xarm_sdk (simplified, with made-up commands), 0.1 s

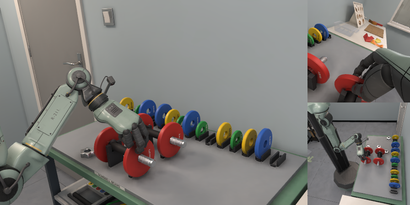R 445 139 129, 26 15 -95, 61 -79 4, 8, tips 19 41 148, 32 69 150, 3 68 149, -13 52 67. Base. Camera 387 -695 554, 13 93 -33, 98 -17 -8
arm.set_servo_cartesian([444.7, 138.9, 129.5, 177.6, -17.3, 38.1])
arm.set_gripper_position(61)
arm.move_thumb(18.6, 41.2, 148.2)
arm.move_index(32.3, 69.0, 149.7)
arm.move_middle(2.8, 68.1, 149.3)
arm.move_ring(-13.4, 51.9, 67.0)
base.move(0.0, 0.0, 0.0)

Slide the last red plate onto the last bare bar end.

arm.set_servo_cartesian([443.3, 139.4, 129.7, 177.7, -17.2, 38.2])
arm.set_gripper_position(0)
arm.move_thumb(18.2, 46.6, 146.7)
arm.move_index(30.5, 66.6, 148.7)
arm.move_middle(3.7, 65.6, 148.3)
arm.move_ring(-13.4, 51.9, 66.9)
base.move(0.1, 0.0, 0.0)
